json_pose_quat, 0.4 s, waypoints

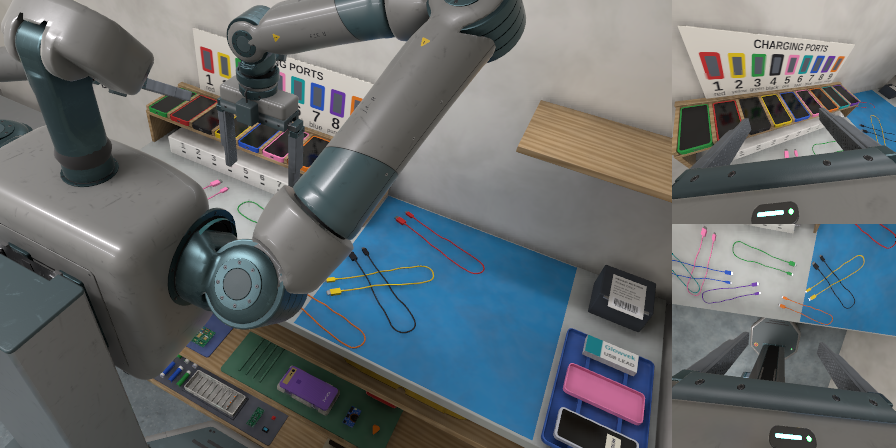R 359 -47 1241, 0 0 -100, 0 -100 0, 128. L 631 414 1130, 72 -48 -49, -35 -87 34, 128. Base. Camera -280 -501 1839, 66 31 -68, 47 -88 6
{"right": {"position": [0.359, -0.047, 1.241], "rotation": [0.001, 1.000, 0.000, -0.001], "gripper": 0.128}, "left": {"position": [0.631, 0.414, 1.130], "rotation": [0.238, 0.860, -0.080, 0.443], "gripper": 0.128}, "base": [0.000, 0.000, 0.000]}

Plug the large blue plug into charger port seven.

{"left": {"position": [0.587, 0.409, 1.099], "rotation": [0.279, 0.922, 0.006, 0.270]}}
